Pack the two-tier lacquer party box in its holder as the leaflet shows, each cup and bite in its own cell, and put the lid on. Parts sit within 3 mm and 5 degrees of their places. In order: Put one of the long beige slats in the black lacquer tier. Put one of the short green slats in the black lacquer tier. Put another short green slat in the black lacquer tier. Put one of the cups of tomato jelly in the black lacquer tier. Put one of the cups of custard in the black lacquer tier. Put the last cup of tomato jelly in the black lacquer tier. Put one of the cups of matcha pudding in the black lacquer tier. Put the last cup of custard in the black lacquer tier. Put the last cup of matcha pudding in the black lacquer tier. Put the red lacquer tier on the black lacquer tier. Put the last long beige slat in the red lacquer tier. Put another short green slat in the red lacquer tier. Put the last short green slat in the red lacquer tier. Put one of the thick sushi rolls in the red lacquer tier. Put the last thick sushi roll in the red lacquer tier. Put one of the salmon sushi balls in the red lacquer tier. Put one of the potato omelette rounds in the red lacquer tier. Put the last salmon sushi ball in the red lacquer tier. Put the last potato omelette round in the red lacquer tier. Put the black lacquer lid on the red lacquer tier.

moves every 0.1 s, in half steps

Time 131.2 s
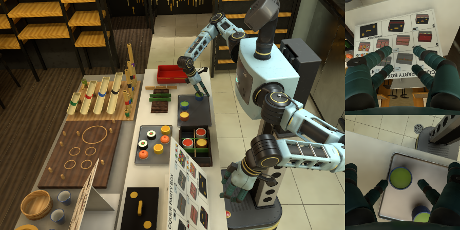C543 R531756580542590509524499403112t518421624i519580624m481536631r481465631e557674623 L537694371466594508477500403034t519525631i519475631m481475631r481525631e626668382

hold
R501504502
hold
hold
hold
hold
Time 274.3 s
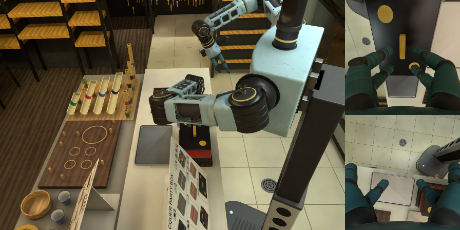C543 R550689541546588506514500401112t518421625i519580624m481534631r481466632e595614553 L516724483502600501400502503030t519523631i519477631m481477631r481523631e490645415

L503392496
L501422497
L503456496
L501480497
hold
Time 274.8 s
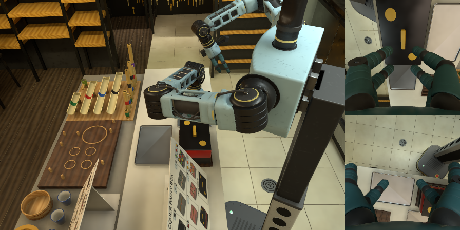C543 R550689541546588506514500401112t518421625i519580624m481534631r481466632e595614553 L516712482502600500400502503030t519523631i519477631m481477631r481523631e486638414

hold
hold
hold
hold
hold
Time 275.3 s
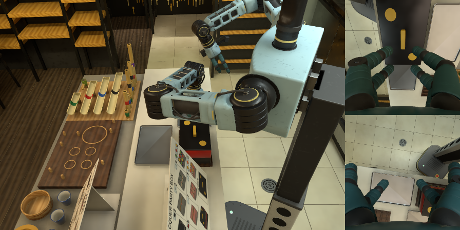C543 R550689541546588506514500401112t518421625i519580624m481534631r481466632e595614553 L516712482502600500400502503030t519523631i519477631m481477631r481523631e486638414

hold
hold
hold
hold
hold
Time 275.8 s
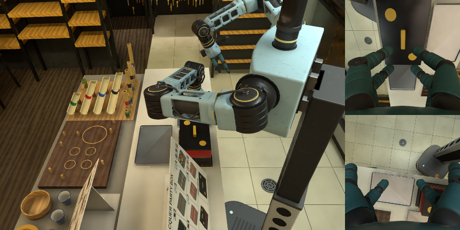C543 R550689541546588506514500401112t518421625i519580624m481534631r481466632e595614553 L516712482502600500400502503030t519523631i519477631m481477631r481523631e486638414

done
